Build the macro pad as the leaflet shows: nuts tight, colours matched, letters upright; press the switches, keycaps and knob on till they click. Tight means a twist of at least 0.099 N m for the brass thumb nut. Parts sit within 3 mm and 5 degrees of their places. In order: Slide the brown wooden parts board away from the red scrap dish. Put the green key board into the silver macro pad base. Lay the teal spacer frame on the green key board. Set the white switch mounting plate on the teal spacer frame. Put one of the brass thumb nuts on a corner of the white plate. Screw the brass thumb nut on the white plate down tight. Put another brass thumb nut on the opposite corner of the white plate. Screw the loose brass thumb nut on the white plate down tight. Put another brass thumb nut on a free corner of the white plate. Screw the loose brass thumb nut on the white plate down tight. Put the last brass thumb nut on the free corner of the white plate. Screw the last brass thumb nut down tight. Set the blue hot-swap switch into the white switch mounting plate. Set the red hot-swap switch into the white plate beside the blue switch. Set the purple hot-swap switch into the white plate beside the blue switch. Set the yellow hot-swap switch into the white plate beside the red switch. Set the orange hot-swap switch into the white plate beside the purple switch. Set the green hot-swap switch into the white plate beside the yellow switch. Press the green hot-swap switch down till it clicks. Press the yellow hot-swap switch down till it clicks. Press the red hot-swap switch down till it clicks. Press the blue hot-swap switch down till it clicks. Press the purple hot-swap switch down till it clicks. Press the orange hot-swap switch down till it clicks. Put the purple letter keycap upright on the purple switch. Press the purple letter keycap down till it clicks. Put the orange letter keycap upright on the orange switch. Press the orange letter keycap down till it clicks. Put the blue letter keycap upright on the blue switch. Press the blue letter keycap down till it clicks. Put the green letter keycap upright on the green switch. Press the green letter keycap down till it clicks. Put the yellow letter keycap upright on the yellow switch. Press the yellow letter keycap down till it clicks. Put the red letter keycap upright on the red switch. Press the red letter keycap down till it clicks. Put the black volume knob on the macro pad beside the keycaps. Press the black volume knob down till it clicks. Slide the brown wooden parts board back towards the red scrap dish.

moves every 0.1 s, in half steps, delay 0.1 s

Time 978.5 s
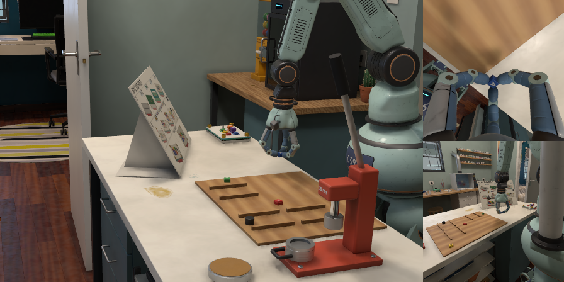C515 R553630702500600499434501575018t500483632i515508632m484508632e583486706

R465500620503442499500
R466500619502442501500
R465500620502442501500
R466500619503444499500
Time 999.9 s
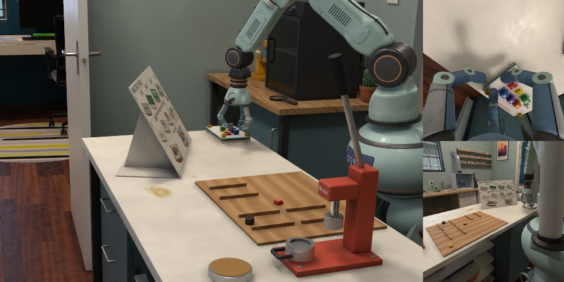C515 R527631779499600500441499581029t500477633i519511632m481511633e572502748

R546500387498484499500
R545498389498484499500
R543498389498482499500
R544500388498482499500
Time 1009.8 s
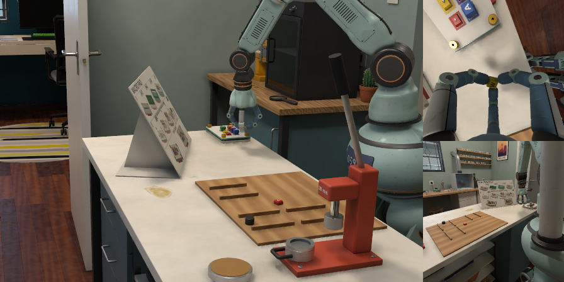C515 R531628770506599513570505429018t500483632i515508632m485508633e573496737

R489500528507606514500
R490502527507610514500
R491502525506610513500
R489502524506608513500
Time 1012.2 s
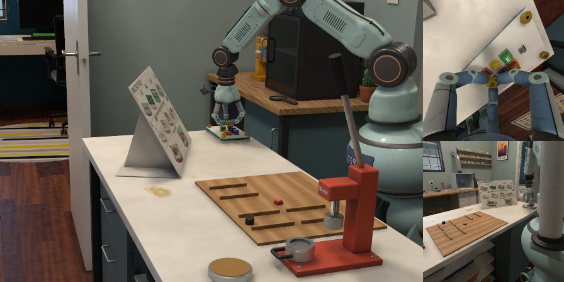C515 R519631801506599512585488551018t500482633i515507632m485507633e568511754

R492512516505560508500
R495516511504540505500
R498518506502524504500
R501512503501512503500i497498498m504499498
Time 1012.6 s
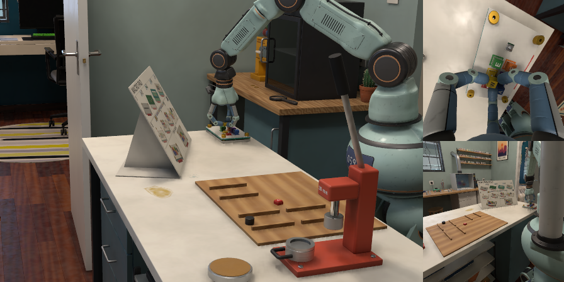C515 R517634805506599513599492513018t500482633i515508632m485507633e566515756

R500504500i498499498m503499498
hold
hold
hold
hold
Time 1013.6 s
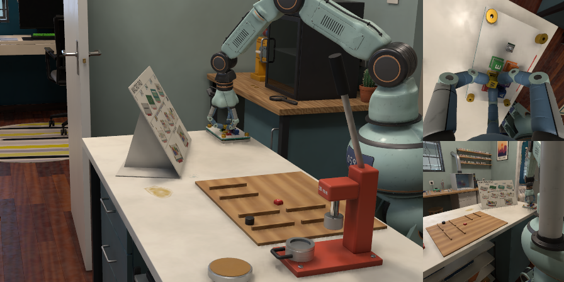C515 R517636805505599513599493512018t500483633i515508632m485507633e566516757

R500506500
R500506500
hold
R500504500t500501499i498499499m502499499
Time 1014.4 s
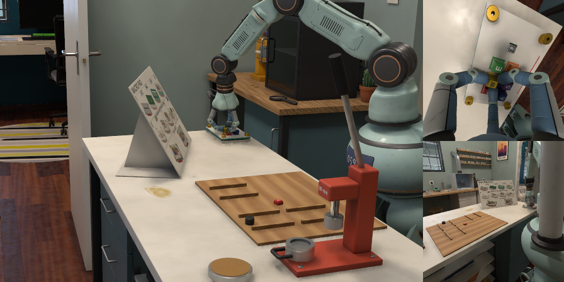C515 R517638805505599513599493513019t500482633i516508632m485508633e565517757

Ri502501500
hold
hold
R500498500
R500492500i502501501
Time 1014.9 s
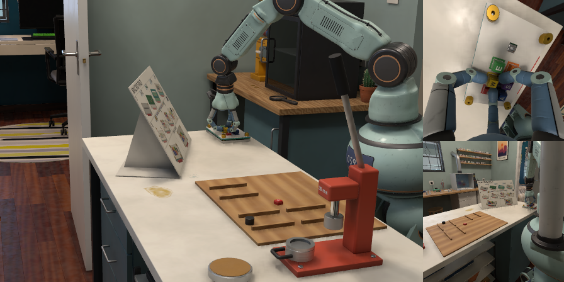C515 R518638804505599513599493513024t500480633i517509631m482509633e565517757

R500486500497500501500i501501501
R500484500485500505500i500501501
R499486502475500510500
R499492502483500508500m500501500
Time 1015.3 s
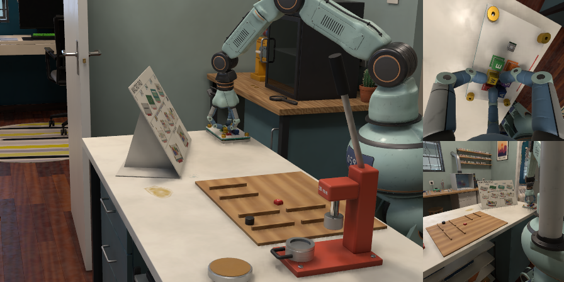C515 R517635804504600508599495513025t500479633i518510632m482509633e567516758

R499498502492500505500
hold
R498500499500500500500
hold
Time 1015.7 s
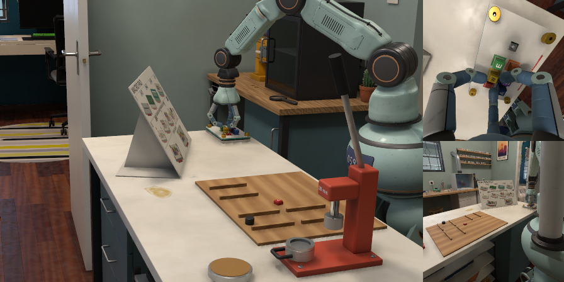C515 R517635804500600500599500513025t500479633i518510633m482510633e568516761

R500500500
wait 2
Rt500505500i495498500m505497500
hold
Rt500505500
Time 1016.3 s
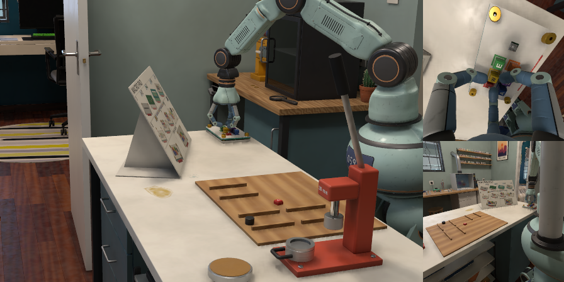C515 R517635804500600500599500513021t500482633i516509633m484509633e568516760

Rt500504500i496497500m505497500
Rt500504500i496497500m505497500
Rt500504500i496497500
Rt500501499i497499498m503498498
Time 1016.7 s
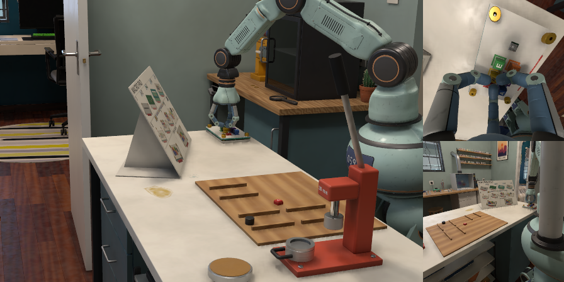C515 R517635804500600500599500513009t500487633i511506633m490506633e568516760

Rt500506496i491495494m509495493
R500504500t500502499i497498498m503498498
R500512500t500505497i494497496m506497496
R500518500t500498502i502502502m498502502
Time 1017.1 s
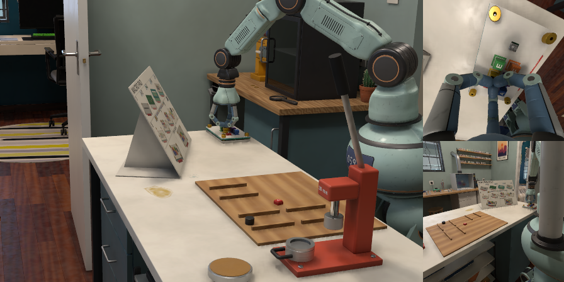C515 R517635804500600500599500513001t500491631i508504631m493503631e568516760

R500518500t500499502i501501502
R501516498m498502503
R501516498t500498502i502501502m498502502
Rt500500501i499500500m501500500
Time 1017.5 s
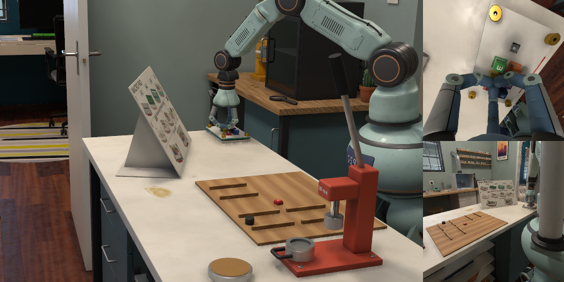C515 R517636804499600501599500513001t500491631i507504630m493503630e567517761

Rt500502499i496498498m504498498
Ri495497498m505498498
R503504499t500503499i494497497m506497497
R503482499
R503470488t500502499i496498498m504499498
R504472467500496500500t500495501i503502500m497503500
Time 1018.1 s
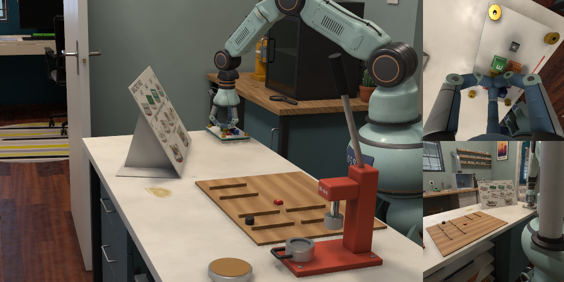C515 R517635804500600500599500513000t500492631i507504631m493503630e568516760

R510484440500492500500t500488503i510506502m490507502
R515492414500488500500t500486503i512507502m487508502
R518496395498484499500t500491501
R519498382498480499500
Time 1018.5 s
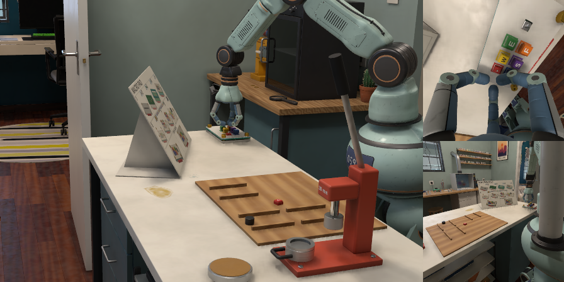C515 R519631792500600500598500518018t500482633i514508632m486508632e569508753

R520498377500478500500t500499499
R521498375500476500500i501501500
R521498375498474499500
R521500375498472499500
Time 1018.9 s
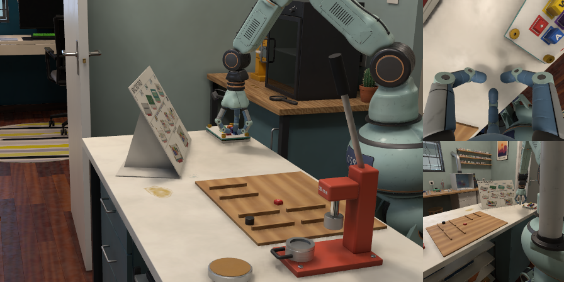C515 R524631765499600501594500534029t500478633i519511633m480511633e571499739

R522500374498470499500
R521498375498470499500
R520498377498470499500
R521498375498468499500
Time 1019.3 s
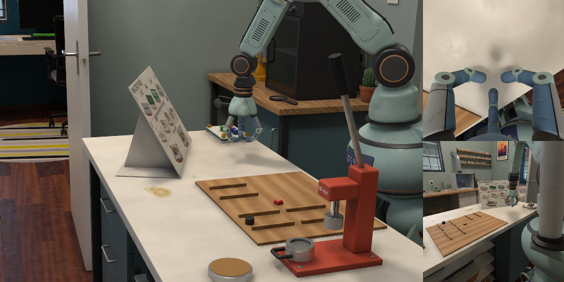C515 R528630738500600501584500554029t500477633i520511633m480511633e573494724

R521498375498468499500
R521498375498470499500
R520498377498470499500
R519500374497468501500
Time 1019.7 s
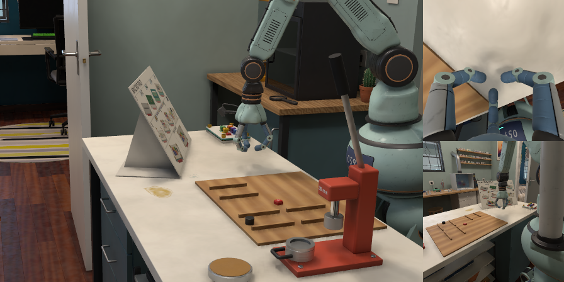C515 R533630711500600501569499572029t500477633i520511633m480511633e576491710

R520500377497468501500
R519500374498470499500
R519498374498472499500
R518498376498474499500
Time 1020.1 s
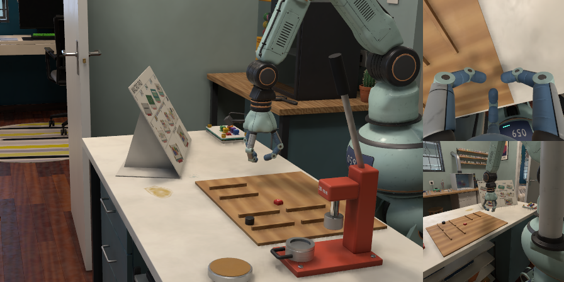C515 R537630683500600501550499587029t500477633i520511633m480511633e578491697

R519500374498474499500
R519500374498476499500
R519500379498478499500
R517500392497482501500
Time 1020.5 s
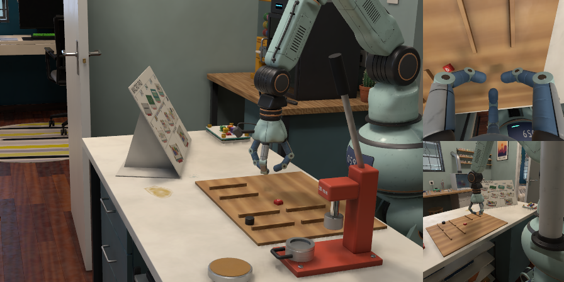C515 R542630656500600501532499595029t500477633i520511633m480511633e581494683

R515510407497486501500
R511522428498490499500
R507530452498494499500
R502532478498496499500
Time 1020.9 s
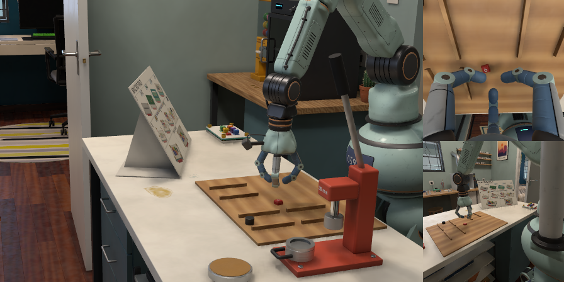C515 R545632636500600501521499598029t500477633i520511633m480511633e582499673

R502524494
R498512499
R500502500499500502500
hold
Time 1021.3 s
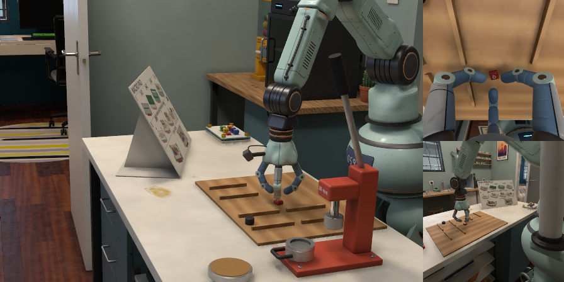C515 R546637633501600500520500598029t500477633i520511633m480511633e581503669

R500500500
hold
hold
hold
R501512503494500501500
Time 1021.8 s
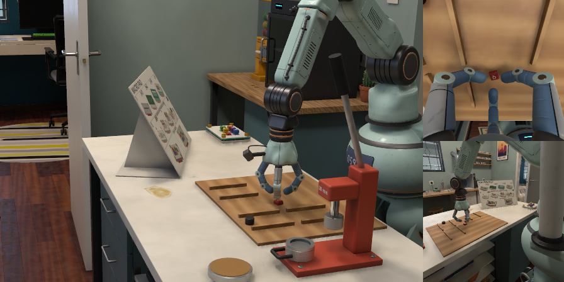C515 R546637633500600500520500598029t500477633i520511633m480511633e581503669

R501524503489502502500
R501526503
R502522501497500501500
R501516498
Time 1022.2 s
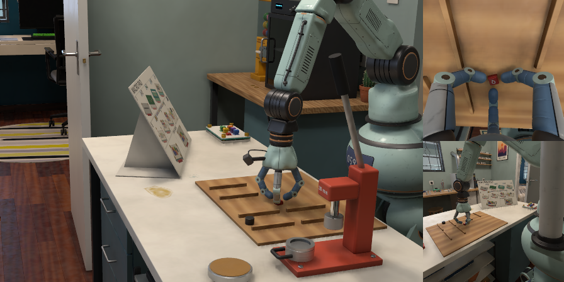C515 R546641633499600495520505598029t500477633i520511633m480511633e579505670

R501510498
hold
R500502500
Rt500505500i496497500m504498500
hold
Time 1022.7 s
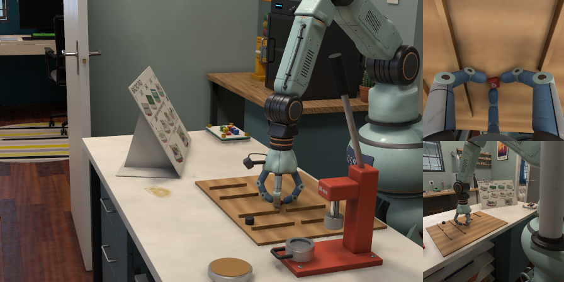C515 R546643633499600495520505598029t500477633i520511633m480511633e578506669

Rt500505500i496498500m504498500
Rt500504500i495498500m504498500
Rt500501500i495498500m504498500
Rt500500499i498499499m502499499
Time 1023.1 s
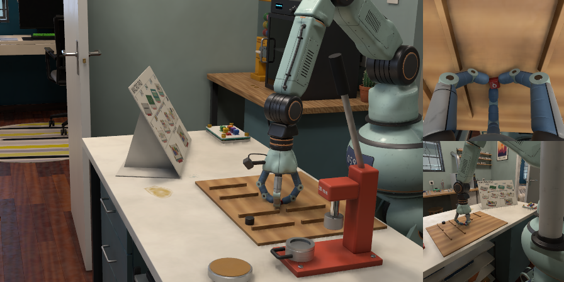C515 R546643633499600495520505598019t500483633i515509633m484509633e578506669

Rt500501498i497498497m504498497
hold
Rm503498498
hold
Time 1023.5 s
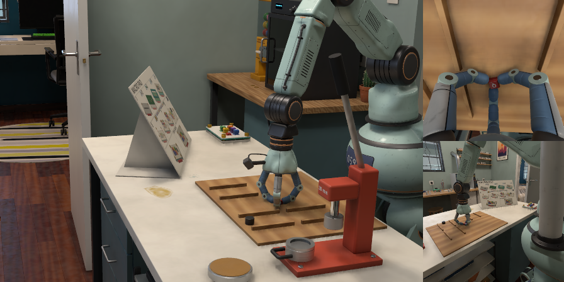C515 R546643633499600495520505598018t500482632i515508632m485509632e578506669

hold
R500494500
R502486501
R500468504500498500500
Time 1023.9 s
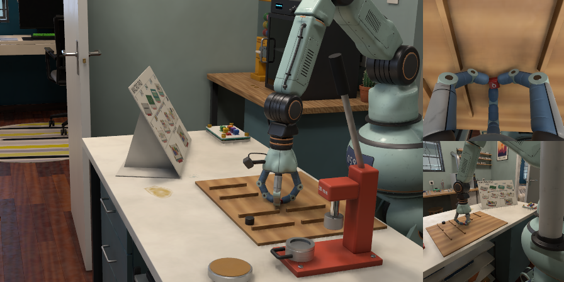C515 R546642633499600495520505598018t500482632i515508632m485508632e578506669

R499452513500494500500
R493452543500482500500
R488460578503470499500
R483476603503462499500
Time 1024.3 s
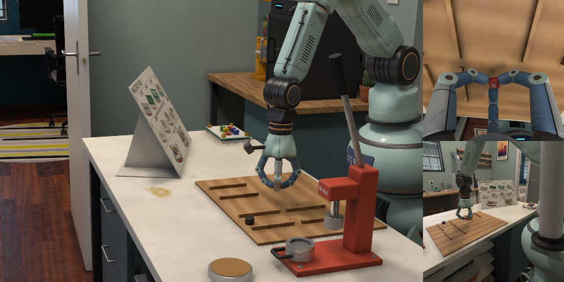C515 R545633640499600495511505599018t500482632i515508632m485508632e581499674

R482490617504454500500
R479498625504446500500
R480500623506442499500
R479498625506436499500
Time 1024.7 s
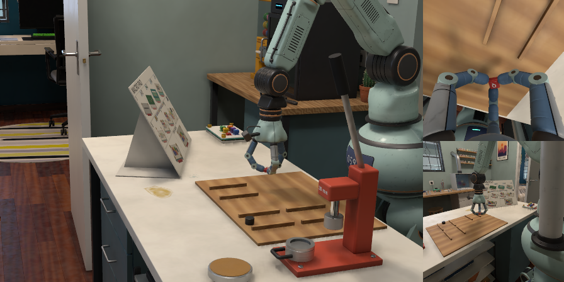C515 R541631665500600497475503597018t500482632i515508632m485508632e580493687

R481498626504432498500
R480498623504430498500
R480500623506428499500
R479500625504424498500
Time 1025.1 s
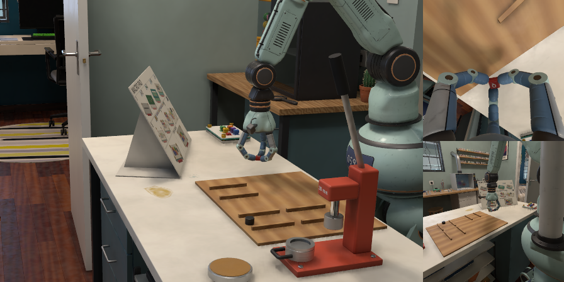C515 R537630692502600500431501572018t500482632i515508632m485508632e577492700

R479498625505424496500i498498499m502498498
R479498622505424496500
R480500620503424495500
R479500625503424495500
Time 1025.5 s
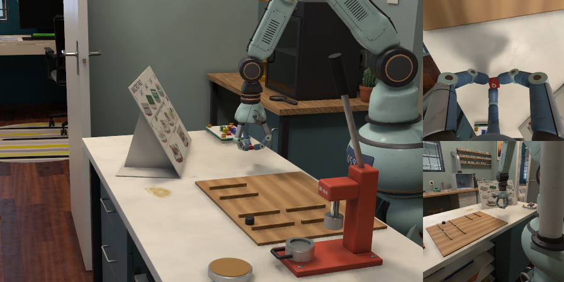C515 R532630719503600503403502524019t500482632i515508632m485508632e575492712

R478498626503424495500
R479498622504426493500
R479498625504428493500
R479500625503432492500
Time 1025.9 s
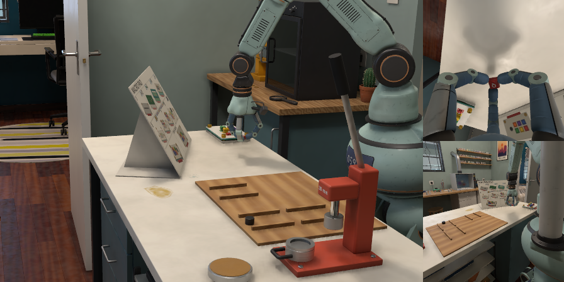C515 R528630746504600507405506469019t500482632i515508632m485508632e572495725

R478500624503436492500
R476500625502438494500
R479500625502444494500
R480500616503452495500
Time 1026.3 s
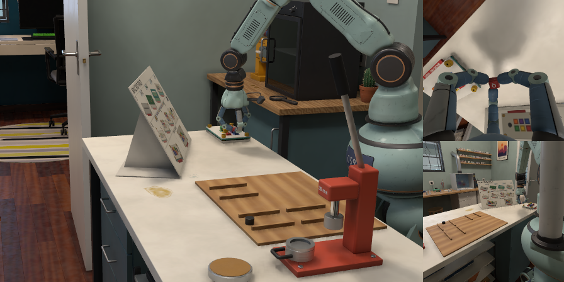C515 R524629773506599509430511429019t500482632i515508632m485508632e570500738

R482502602503460495500
R485508583502470497500
R487518568501478498500
R493526541501486498500
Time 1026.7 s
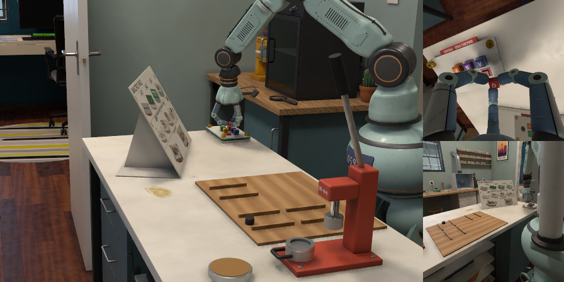C515 R520631794506599511452513413019t500482632i515508632m485508632e568507749

R495528518503492499500
R497518505
hold
R501500498500500500500
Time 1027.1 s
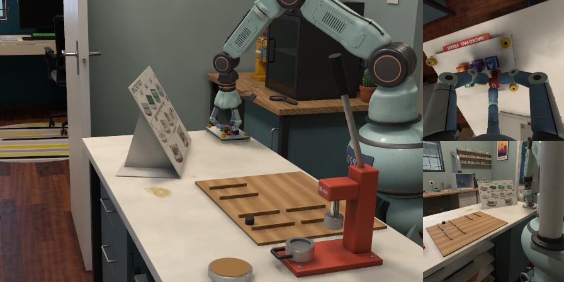C515 R520635798506599513456514411019t500482632i515508632m485508632e566512753

hold
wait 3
R498506499500498500500
R498510499500494500500
R498512499
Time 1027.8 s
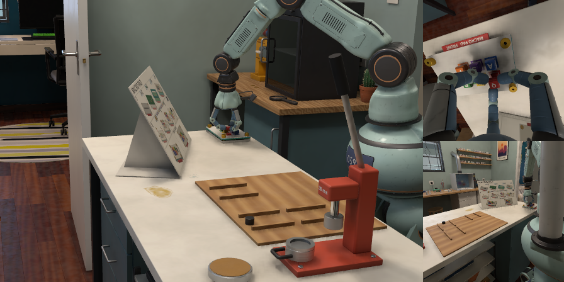C515 R520636798506599513457514411019t500482632i515508632m485508632e566512753

R500510500
R500508500
hold
R500504500
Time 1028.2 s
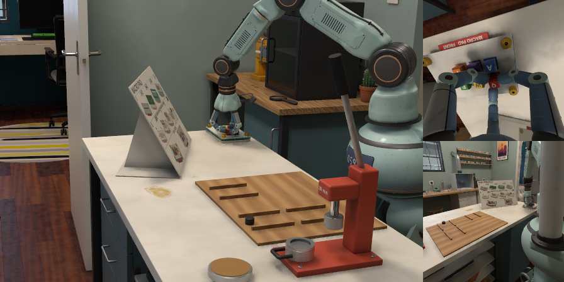C515 R519638798506599513459514410019t500482632i515508632m485508632e565514753

Ri498499499m501498499
Rt500501500i499500500m500499500
Rt500499500i501501500m499501500
Rt500497500i502501500m498502500
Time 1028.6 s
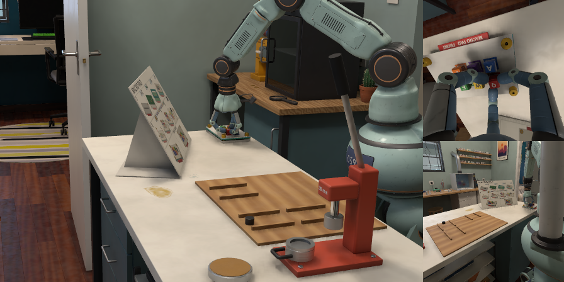C515 R520638798506599513459514410019t500482632i515508633m485508632e565514753

hold
hold
R500502500
hold
Rt500498502
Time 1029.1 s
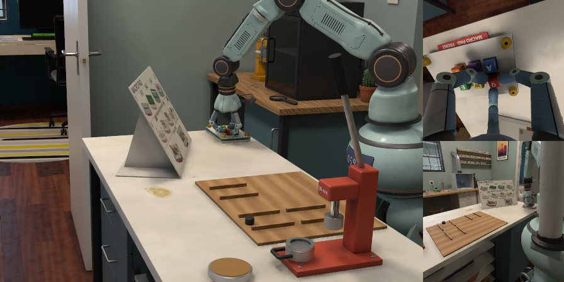C515 R519638797506599513459514410023t500480631i517509633m483510632e565514753

R500494500
R502486501497500501500
R502484501486500507500t500500501i501501500
R500486500475500513500t500501500
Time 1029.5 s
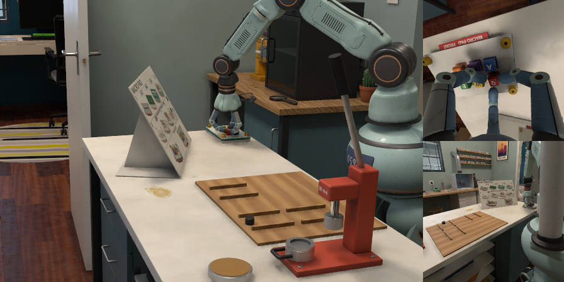C515 R520637798506599512459514410024t500479633i517509633m483510632e566513753

R499490502480500509500
Ri500501500
Rm499501501
hold
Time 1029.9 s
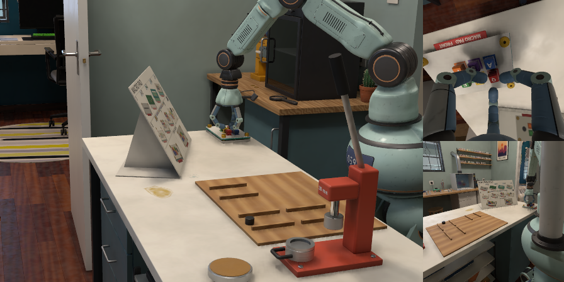C515 R519635797500600500458500409024t500480633i518510633m483510632e568512757

hold
Rt500505500i496498500m504498500
hold
Rt500505500i496497500m505497500
Rt500505500i496497500m504497500
